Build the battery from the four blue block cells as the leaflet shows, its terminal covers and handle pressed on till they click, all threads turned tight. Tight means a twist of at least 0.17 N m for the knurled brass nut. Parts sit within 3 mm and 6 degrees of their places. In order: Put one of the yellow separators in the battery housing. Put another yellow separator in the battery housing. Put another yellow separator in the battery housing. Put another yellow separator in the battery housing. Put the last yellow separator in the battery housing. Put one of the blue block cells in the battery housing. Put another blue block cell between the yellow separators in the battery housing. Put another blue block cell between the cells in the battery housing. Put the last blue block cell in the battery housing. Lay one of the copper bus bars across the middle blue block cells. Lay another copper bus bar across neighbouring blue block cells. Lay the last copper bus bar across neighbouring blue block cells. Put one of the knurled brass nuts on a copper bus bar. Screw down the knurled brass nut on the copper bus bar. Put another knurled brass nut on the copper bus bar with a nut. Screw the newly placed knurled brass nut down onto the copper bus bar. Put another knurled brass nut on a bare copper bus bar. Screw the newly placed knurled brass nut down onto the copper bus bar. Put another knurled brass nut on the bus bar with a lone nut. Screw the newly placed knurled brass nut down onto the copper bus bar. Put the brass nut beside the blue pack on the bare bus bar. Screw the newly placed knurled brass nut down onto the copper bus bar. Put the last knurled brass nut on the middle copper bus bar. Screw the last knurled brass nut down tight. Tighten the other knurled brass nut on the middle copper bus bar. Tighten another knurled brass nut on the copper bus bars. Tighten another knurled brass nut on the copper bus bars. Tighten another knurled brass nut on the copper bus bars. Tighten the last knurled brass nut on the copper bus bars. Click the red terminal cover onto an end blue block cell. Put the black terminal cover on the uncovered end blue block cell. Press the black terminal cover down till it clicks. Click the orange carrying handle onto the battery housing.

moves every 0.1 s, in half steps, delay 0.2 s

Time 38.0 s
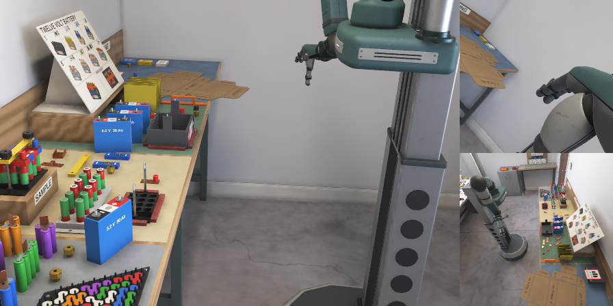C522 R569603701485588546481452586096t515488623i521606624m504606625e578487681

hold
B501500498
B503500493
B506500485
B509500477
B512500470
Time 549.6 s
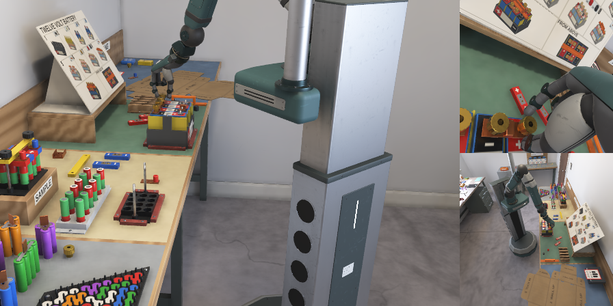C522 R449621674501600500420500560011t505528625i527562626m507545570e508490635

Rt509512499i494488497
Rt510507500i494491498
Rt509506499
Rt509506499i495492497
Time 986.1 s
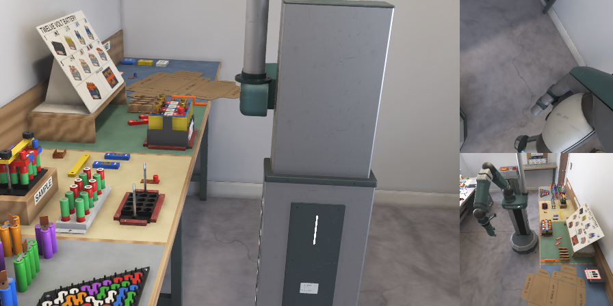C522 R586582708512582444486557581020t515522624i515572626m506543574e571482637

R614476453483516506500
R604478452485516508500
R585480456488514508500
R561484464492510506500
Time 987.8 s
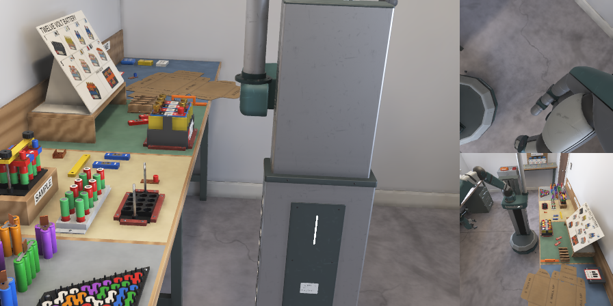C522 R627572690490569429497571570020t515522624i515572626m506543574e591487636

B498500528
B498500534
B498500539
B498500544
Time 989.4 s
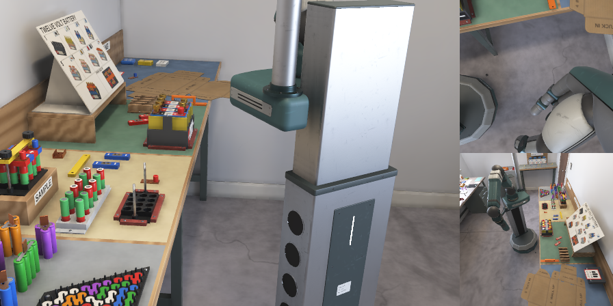C522 R551572703532569436458571556020t515522624i515572626m506543574e552487638

B495500589
B495500589
B495500590
B495500589
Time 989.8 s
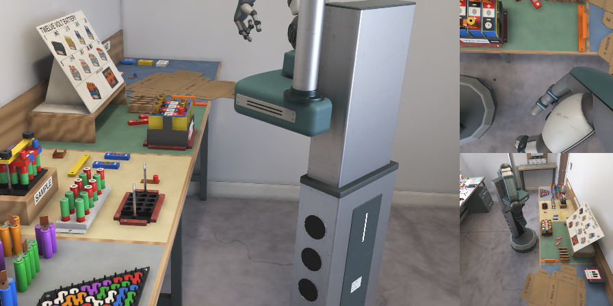C522 R519572694547569446445571544020t515522624i515572626m506543574e537487632

B495500588
B495500586
B495500585
B495500583
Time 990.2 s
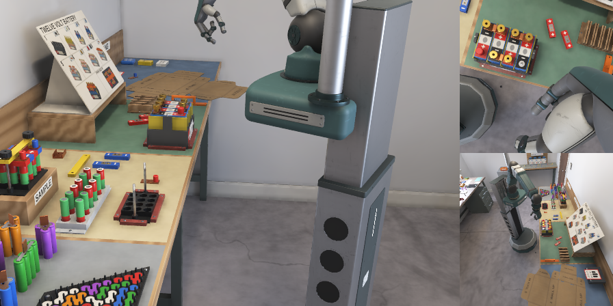C522 R490572678560569460436571528020t515522624i515572626m506543574e523487622

B495500580
B495500577
B495500573
B496500569
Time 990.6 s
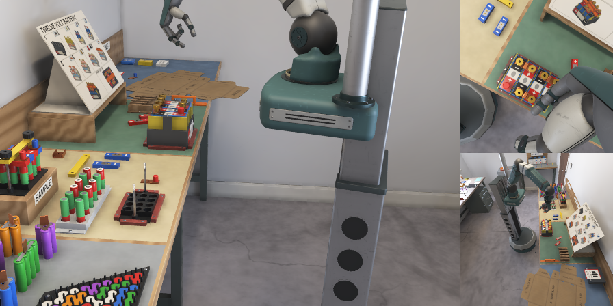C522 R468572656568569475431571512020t515522624i515572626m506543574e513487609

B496500565
B496500561
R501500501 B496500556
B497500550
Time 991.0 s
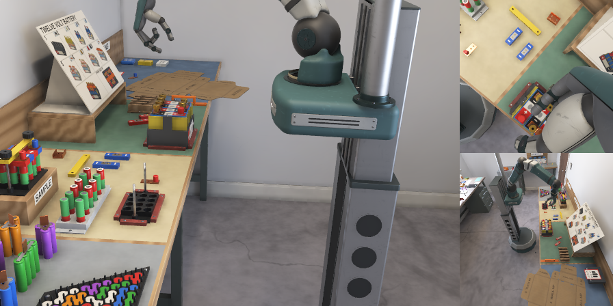C522 R453572634571569490430571498020t515522624i515572626m506543574e507487597

B498500543
R500500503 B498500538
B498500532
B498500527
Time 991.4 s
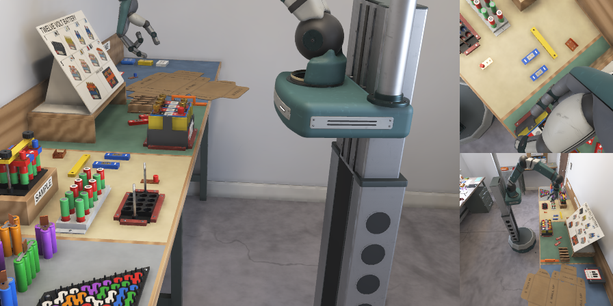C522 R447572618572569499431571488020t515522624i515572626m506543574e504487588

B498500521
B499500514
R500500503 B500500507
B498500502
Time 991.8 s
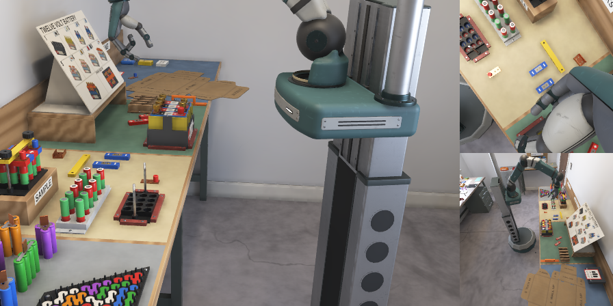C522 R443572607572569506432571482020t515522624i515572626m506543574e504487583

B490500500
B479500500
B468500501
B458500502
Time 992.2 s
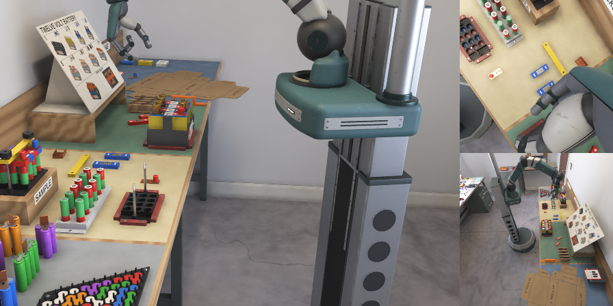C522 R443572605572569507433572481020t515522624i515572626m506543574e505487582

B448500502
B441500502
B436500502
B433500501
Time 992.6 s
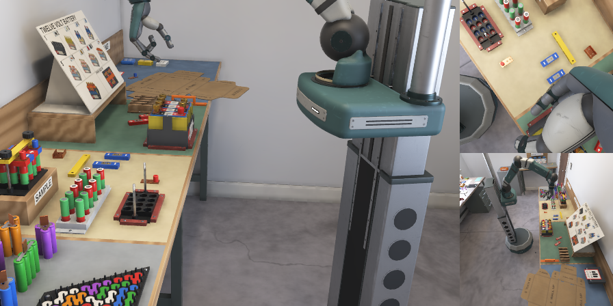C522 R457572608572569507433572481020t515522624i515572626m506543574e521487585

B431500501
B432500501
B435500501
B440500500
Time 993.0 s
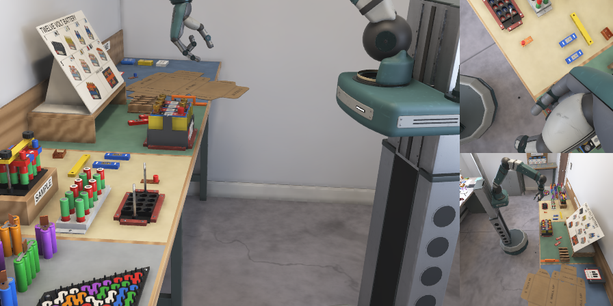C522 R487572613572569507433571481020t515522624i515572626m506543574e548487590

B446500500
B455500500
B465500500
B476500500
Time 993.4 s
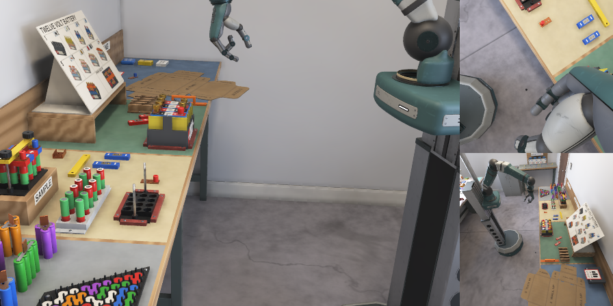C522 R513572617571570507433571481020t515522624i515572626m506543574e574487595

B488500500
hold
hold
hold
